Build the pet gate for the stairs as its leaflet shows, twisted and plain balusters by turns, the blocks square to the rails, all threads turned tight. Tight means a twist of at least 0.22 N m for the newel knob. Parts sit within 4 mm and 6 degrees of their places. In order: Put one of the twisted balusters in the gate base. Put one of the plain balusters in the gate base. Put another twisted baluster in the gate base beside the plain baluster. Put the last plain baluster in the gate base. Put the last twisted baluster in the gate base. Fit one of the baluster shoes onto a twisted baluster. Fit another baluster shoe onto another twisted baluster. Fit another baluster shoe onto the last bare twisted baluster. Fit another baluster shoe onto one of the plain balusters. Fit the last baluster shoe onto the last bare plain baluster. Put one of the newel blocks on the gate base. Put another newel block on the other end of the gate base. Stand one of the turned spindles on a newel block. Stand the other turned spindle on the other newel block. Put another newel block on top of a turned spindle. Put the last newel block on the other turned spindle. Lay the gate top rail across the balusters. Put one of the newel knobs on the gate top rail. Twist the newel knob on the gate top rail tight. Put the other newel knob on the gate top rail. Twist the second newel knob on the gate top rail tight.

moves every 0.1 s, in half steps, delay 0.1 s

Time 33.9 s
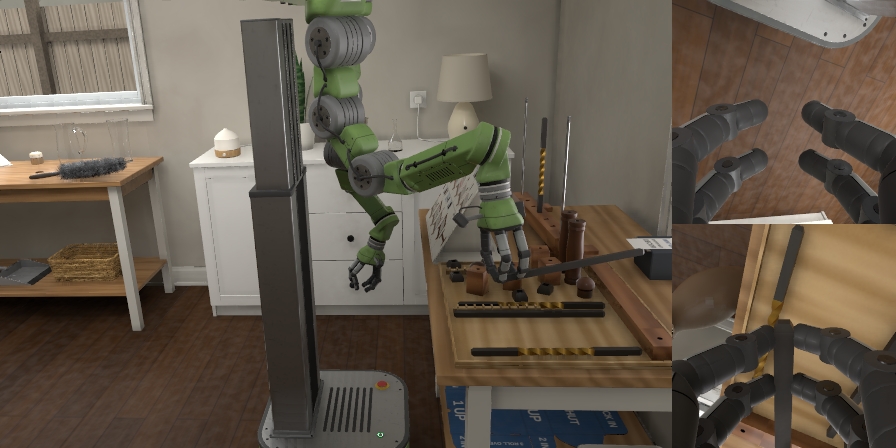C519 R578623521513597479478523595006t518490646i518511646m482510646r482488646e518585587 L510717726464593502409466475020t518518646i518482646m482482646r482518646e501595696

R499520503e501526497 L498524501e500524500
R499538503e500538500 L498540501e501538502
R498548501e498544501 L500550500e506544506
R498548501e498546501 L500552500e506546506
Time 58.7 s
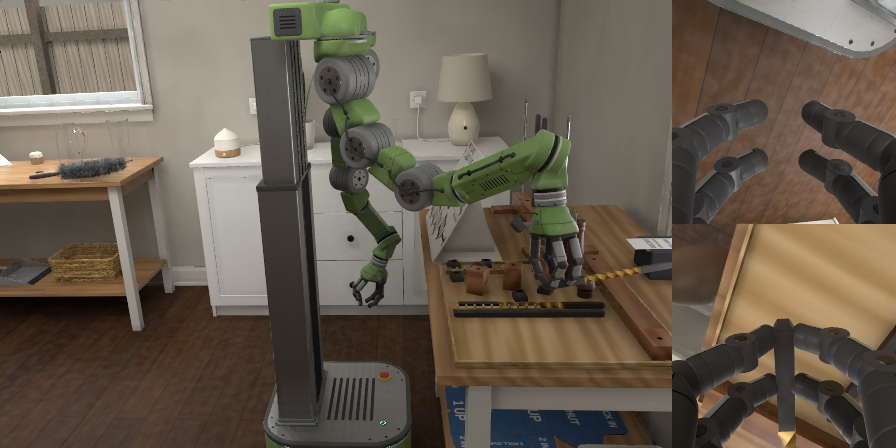C519 R606628526508597478464523590006t518490645i518511646m482511646r482490646e544594585 L513739740464593502409466475020t518518646i518482646m482482646r482518646e504617710

R583464568486468496500
R581460569484468495500
R577456570484468495500
R573452571484468495500
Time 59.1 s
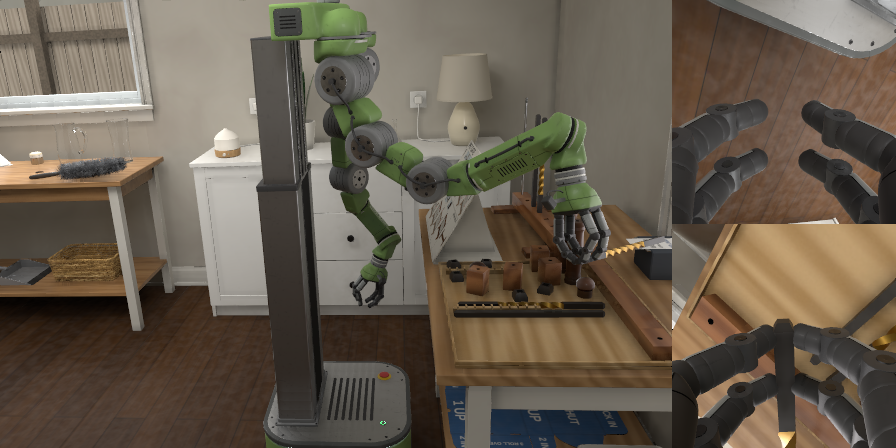C519 R624621540515594469444534575006t518489645i518511646m482512646r482490646e551592592 L513739740464593502409466475020t518518646i518482646m482482646r482518646e504617710

R571448572483470493500
R567446573483470493500
R564444574480472492500
R560442575480472492500
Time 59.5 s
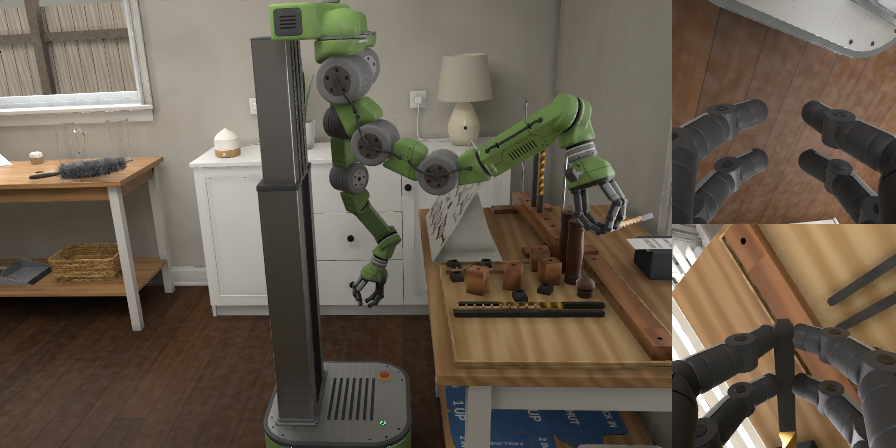C519 R640610555526589461430545556006t518489645i518511646m482512646r482490646e557589600 L513739740464593502409466475020t518518646i518482646m482482646r482518646e504617710

R558438576480472492500
R554436575480474490500
R550436576480474490500
R547436580480474490500
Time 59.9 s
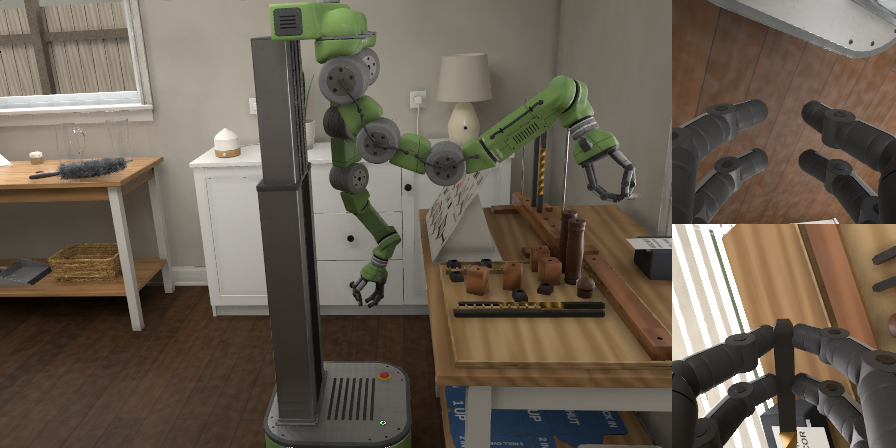C519 R653598571539580454424556533006t518489645i518511646m482512646r482490646e562586609 L513739740464593502409466475020t518518646i518482646m482482646r482518646e504617710

R543434581480476490500
R539434582478476490500
R535434583478478490500
R532434586477478488500
